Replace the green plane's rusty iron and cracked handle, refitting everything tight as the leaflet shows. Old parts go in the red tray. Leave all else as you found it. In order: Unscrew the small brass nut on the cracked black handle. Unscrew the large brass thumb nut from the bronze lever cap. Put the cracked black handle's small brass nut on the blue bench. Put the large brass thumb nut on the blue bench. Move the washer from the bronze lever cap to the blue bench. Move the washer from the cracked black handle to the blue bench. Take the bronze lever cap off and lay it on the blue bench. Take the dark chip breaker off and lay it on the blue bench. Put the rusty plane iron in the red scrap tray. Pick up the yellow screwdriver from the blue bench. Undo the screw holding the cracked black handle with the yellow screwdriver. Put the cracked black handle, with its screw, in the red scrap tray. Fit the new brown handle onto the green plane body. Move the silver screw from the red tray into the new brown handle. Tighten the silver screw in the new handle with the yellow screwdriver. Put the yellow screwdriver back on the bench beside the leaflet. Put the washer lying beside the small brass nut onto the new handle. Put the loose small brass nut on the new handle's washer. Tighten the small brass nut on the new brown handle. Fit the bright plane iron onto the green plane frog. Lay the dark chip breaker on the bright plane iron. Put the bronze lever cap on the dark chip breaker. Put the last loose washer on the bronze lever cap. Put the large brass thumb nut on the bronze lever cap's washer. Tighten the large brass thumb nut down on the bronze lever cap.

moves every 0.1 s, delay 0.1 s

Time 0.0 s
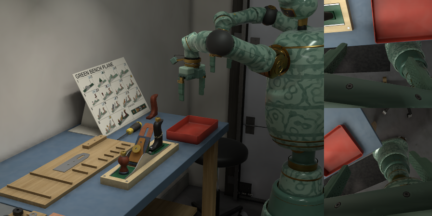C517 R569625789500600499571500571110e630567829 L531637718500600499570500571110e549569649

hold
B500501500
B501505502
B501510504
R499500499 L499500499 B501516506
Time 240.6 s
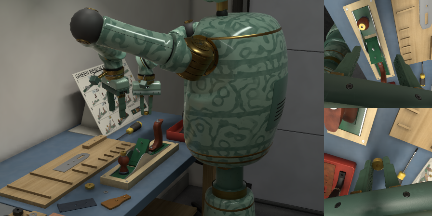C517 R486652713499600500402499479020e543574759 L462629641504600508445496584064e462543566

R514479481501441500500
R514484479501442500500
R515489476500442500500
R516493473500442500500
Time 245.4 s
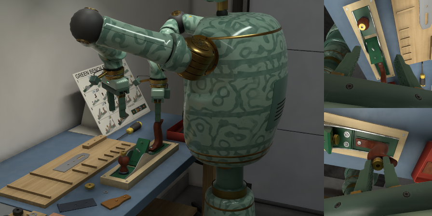C517 R497651689499600500514500599020e529563746 L462629641504600508445496584064e462543566

R504501497500539500500
hold
hold
hold
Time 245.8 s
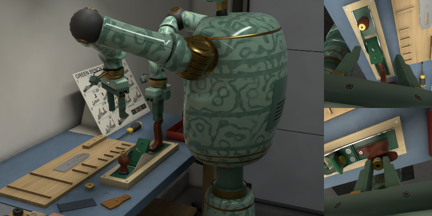C517 R497651689499600501554500584020e528559744 L462629641504600508445496584064e462543566

R504501497500524500500 L504506498499500500500
R503501497499540500510 L497512499498498500500
R503501497500512500508 L488522500498494499500
R502501498500469500500 L479529501497492499500
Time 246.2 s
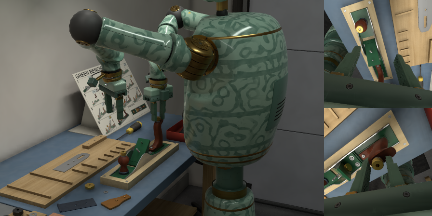C517 R497651689499600500577500563030e527557743 L459632642503600507443496582064e461544567

R502501498501445500500e504529511 L473536504497490499500
R502501498501441500500 L471539508497489500500
R503501498501440500500 L474541513497489500500
R502501498501439501500 L478541517497489500500
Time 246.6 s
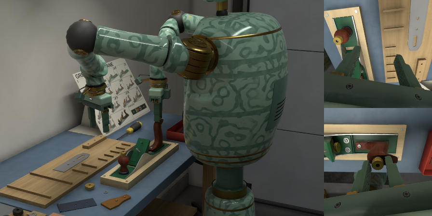C517 R497651689500600500513500599028e529562746 L444646646503600504429500571064e457551574

R502501497501439501500 L483541522497489499500
R502501497501439501500 L488540526497491498500
R502501498502439500500 L495539527497493498500
R501501498502439500500 L504536525497495498500
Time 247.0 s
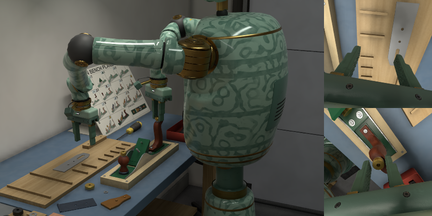C517 R497650689499600500432500573028e530567748 L429662655503600500417502556064e454563590

R502501497501439501500 L515528519498499497500
R502501497501439501500 L525519514498503496500
R502501498501439501500 L534512508
R502501497501439500500
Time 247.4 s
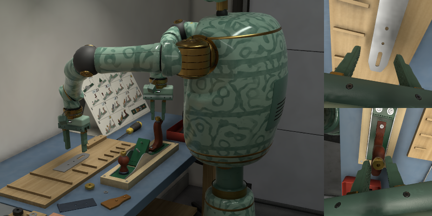C517 R497650689500600500400500495028e531572750 L421671662502600499411502545064e455573602

R502501497502439501500
R502501497501439501500
R502501498501439501500 L547506503499510494500
R502501498501439500500
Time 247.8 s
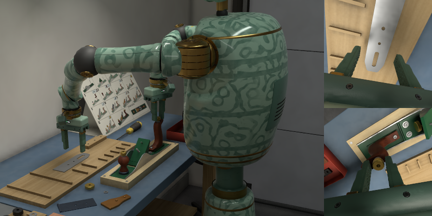C517 R497651689500600500440500420028e532577750 L420671662501600499410501544064e455574603

R502501497502440501500
R501501497501440501500
R502500497501439500500e504522499
R502500498501439500500
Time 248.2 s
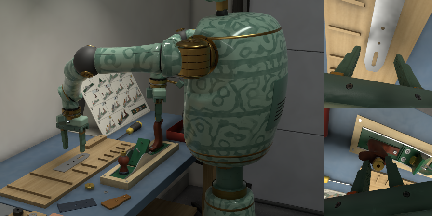C517 R497651689500600500522500403028e533581751 L419671662500600500410501544064e455574603

R502501497501439501500
R501501497501448501472
R501501497501488500500
R502500497500532500500
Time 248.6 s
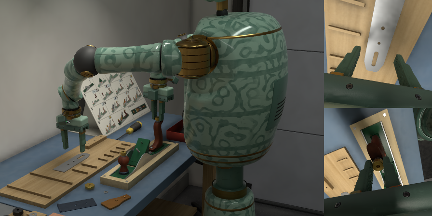C517 R497651689500600500584500445020e535587751 L419671662500600500410501544064e455574603

R502501497500556500500
R501501497500561500500
R501501498500561500500
R501501498500562500500
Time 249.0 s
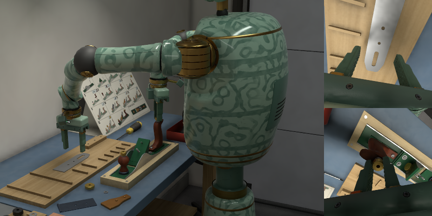C517 R497651689499600500522500403020e534583751 L420671662500600500410500544064e455574603

R501501498499562500500
R501501498499562500500
R501501498499562500500
R502501498500561500500
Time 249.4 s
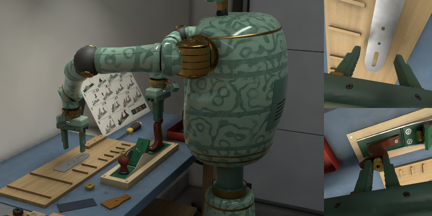C517 R497651688499600500440500420020e532578750 L419671662500600500410501544064e455574603

R502501499500562500500
R502501499499562500500e499501499
R502501499499562500500 L548506503
R502501499500562500500
